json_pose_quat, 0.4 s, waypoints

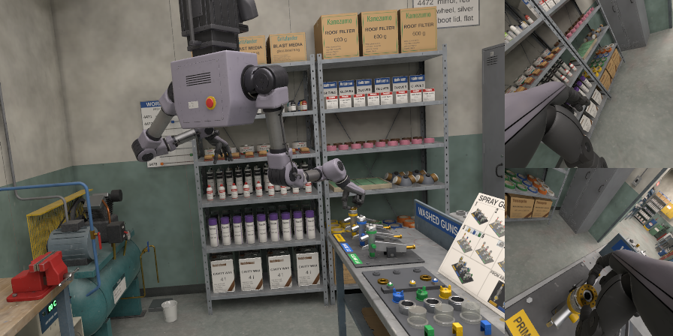R 506 -295 132, -3 1 -100, 85 -52 -3, 18, tips 15 23 108, 23 69 109, 5 45 62, -12 43 55, -28 41 51. L 401 362 363, 0 0 -100, -100 0 0, 96, tips 15 12 123, 26 -105 124, 5 -106 125, -16 -106 122, -40 -102 103. Base. Camera -1149 -1055 583, 78 62 -13, 61 -79 -8
{"right": {"position": [0.506, -0.295, 0.132], "rotation": [0.013, -0.872, -0.490, 0.008], "gripper": 0.018, "thumb": [0.015, 0.023, 0.108], "index": [0.023, 0.069, 0.109], "middle": [0.005, 0.045, 0.062], "ring": [-0.012, 0.043, 0.055], "little": [-0.028, 0.041, 0.051]}, "left": {"position": [0.401, 0.362, 0.363], "rotation": [0.000, -0.707, 0.707, 0.000], "gripper": 0.096, "thumb": [0.015, 0.012, 0.123], "index": [0.026, -0.105, 0.124], "middle": [0.005, -0.106, 0.125], "ring": [-0.016, -0.106, 0.122], "little": [-0.040, -0.102, 0.103]}, "base": [0.000, 0.000, 0.000]}

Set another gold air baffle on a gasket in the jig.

{"right": {"position": [0.505, -0.296, 0.157], "gripper": 0.029, "thumb": [0.015, 0.016, 0.108], "index": [0.023, 0.075, 0.109], "middle": [0.005, 0.043, 0.069], "ring": [-0.012, 0.041, 0.061], "little": [-0.028, 0.039, 0.055]}}
